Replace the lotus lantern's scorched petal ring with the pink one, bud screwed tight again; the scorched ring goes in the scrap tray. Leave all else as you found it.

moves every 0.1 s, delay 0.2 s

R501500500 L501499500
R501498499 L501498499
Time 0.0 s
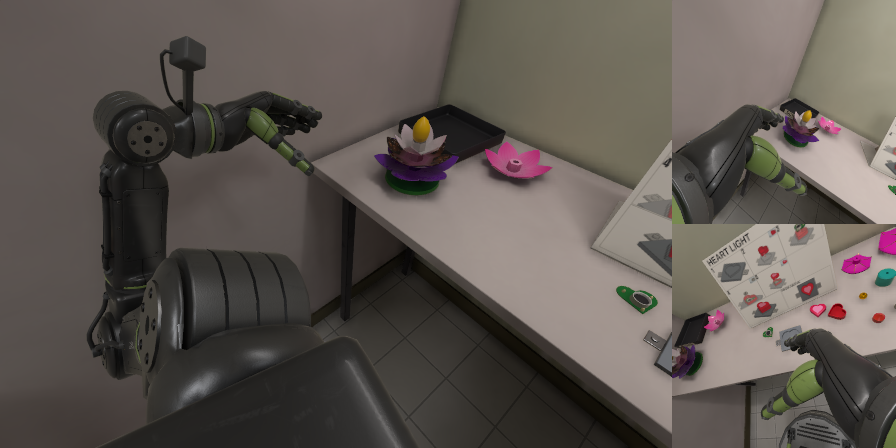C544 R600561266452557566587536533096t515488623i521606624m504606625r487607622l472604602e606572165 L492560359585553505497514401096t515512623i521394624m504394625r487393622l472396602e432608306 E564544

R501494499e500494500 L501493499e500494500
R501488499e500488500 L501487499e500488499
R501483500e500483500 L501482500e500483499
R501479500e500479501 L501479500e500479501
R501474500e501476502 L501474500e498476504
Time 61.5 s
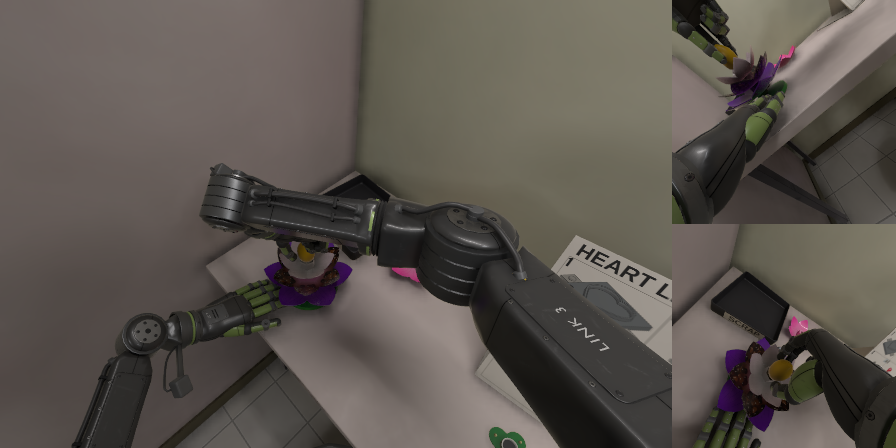C549 R486624344500600500583500555034t515523624i524571625m506572626r490540566l479539559e537570303 L458666323528594517423533446030t556396574i527356596m505347602r483355597l460377585e428626230 E507549

Rt501514496i499490498m500492496r500500497l500500498 Lm498520517
R501500500500493500500t501513496i499491498l501500497
R501500500500482500500t501515495i499491498m500490497e516496505
R501500500500469500500t501518495i499489498m500489497r500500497l501501497
R500501500500458500500t502520493i499488497m499488496
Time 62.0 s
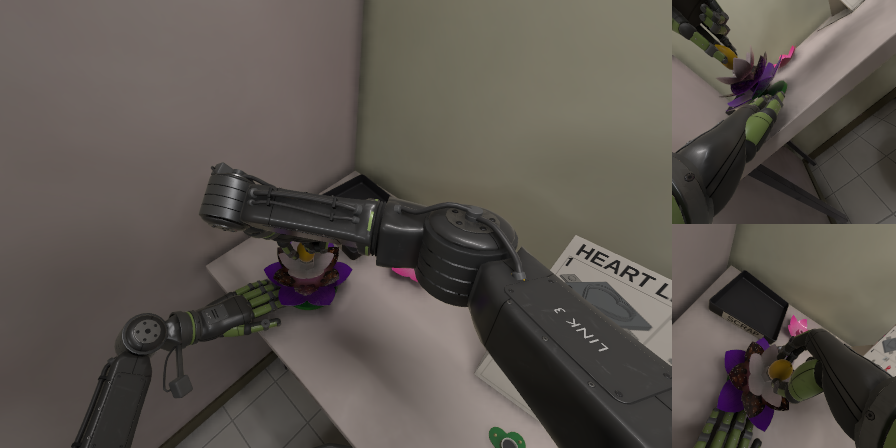C549 R486624344500600500579500561028t515527624i524570625m506570625r491540563l479539557e540570304 L457666323528594517423533446030t556396574i527356596m504347602r483355597l460377585e428626230 E507549

R500501500499453500500t502521493m499488496r500500497l500500498e543500505 L500506498m499519517
R500502500499451500500t503523493i498487497m499487496r500500497l500500498e545510500 L499504498
R500502500499450500500t503525491i498486496m500486495l500500498 L499500498
R500502500499451501500t503528490i498486496m500485495r499501497l500501498 L499496498m500518516
R500503500499450501500t503526491m500486495l500501498 L495495495
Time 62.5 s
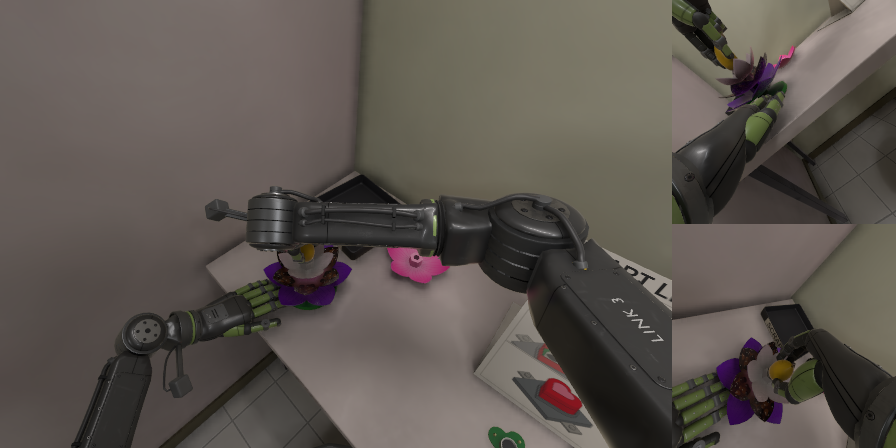C549 R486624344500600500519500598027t515527623i524569625m505569625r491540560l479539554e557570306 L457666323527595517422532446029t556396574i527356596m503348603r483355597l460377585e427626231 E507549

R500503500499450500500t503524492i498488497m500488496 L489496491m500514511
R500503500500454500500t503523492i498489497r500501499l500501499e523491497 L485497489m501510508
R500503499499459501500t503522493m501489496 L484497489m501506505
R500502499499461501500t502521494i498490498m501490497r500502499 L484495489m501492493
R499502499499463501500 L484494488m500485487
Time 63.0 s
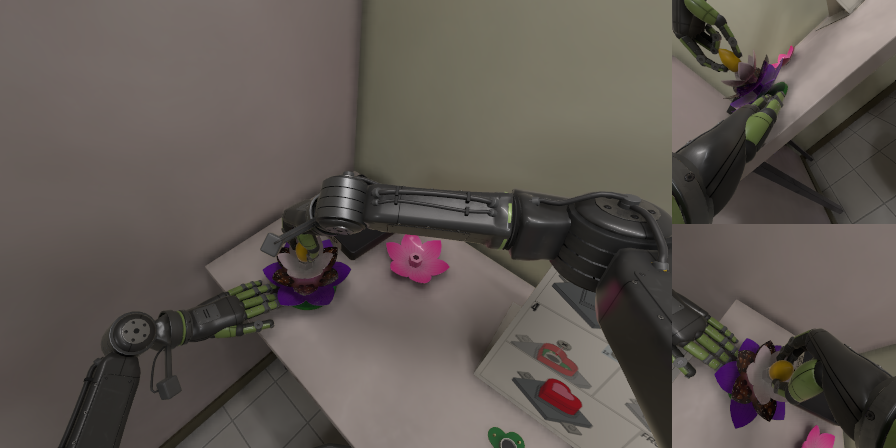C549 R485624344501600500434501575027t515526624i524568625m505568625r490541557l479541552e575567305 L453663320525596515422529445022t556396574i527356596m503362616r483355597l460377585e424625228 E507549

R499502499499464501500i499491498m500491497 L484491487m500486487
R499503498499464501500t502520495 L484487488499500501500
R499502498499461500500t502519495i499492498m500492498 L487481490498500502500m500497496
R499502498499459500500m500493498 L491476493498500503500
R500502498499455501500t502519495i498493498e457503504 L494468495497500504500e488495502
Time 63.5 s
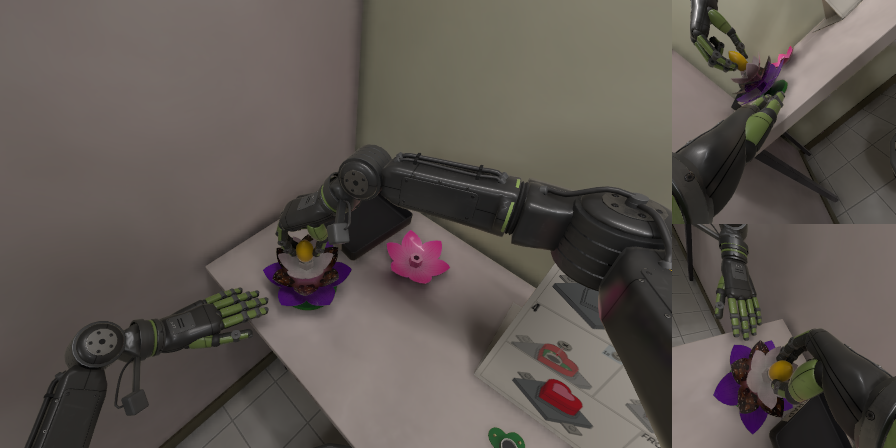C549 R486624344500600500401500515027t515525624i524567625m506568625r490543556l478541551e574567304 L445659313523596513421527445029t556396574i527356596m504348604r483355597l460377585e419621223 E507549

R500502498499453501500t502518495 L496462496496500505500e486495508
R499502498499460500500 L498463498497500505500e484495511
R499501497499471500500t501520494i499492498 L499469498497500504500e485496512
R499499497499483500500t500523493i499490498m500492498 L499477498498500503500e489497510
R500498497499494500500t500524492i499490497m500492497 L500485498499500502500e494497507
